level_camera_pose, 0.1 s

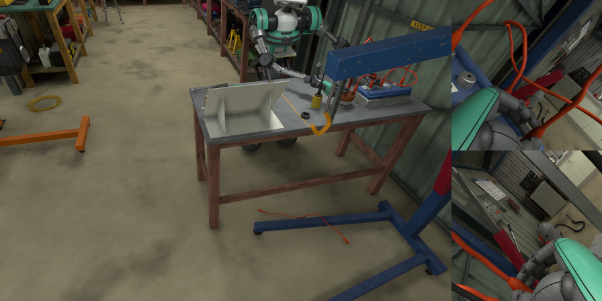R 714 731 1407, 99 4 -13, -13 -2 -99, 9, tips 17 31 124, 22 56 126, 6 55 126, -10 43 56, -22 42 51. L 902 730 1493, -37 19 -91, -92 2 38, 8, tips 18 -34 124, 27 -57 126, 7 -57 126, -10 -43 56, -22 -42 51. Base. Camera 1679, 2 66 76, 100 -3 0
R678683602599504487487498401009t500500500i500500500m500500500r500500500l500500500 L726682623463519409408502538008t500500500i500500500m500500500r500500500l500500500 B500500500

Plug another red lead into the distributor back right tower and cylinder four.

R679682601599506487487499401010t500499500i502501500m500501500r500499500 L726681623462520410408501539009t500501500i500499500m499499500
